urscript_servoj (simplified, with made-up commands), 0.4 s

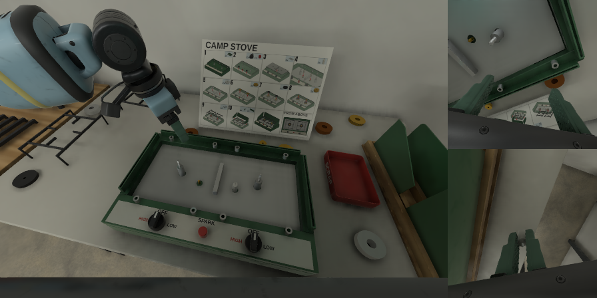R joints 109 78 -80 69 -93 93 -27, 461 -647 948, 0 -1 -100, 32 -95 1, 11. L joints 123 37 -85 103 95 -84 11, 518 123 1025, 13 -19 -97, 82 57 0, 82. Torso joints 416. Base. Head 0 49. Camera 187 0 1320, 65 0 -76, 0 -100 0
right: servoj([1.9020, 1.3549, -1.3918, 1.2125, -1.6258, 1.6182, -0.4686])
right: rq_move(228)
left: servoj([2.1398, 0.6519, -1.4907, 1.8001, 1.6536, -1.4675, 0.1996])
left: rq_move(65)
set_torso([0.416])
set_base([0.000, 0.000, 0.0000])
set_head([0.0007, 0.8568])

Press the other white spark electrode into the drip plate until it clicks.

right: servoj([2.0670, 1.3850, -1.3573, 1.3955, -1.6188, 1.8293, -0.3321])
right: rq_move(255)
left: servoj([2.1443, 0.8921, -1.5146, 1.7935, 1.6929, -1.5259, -0.0834])
set_torso([0.415])
set_head([0.0026, 0.8565])
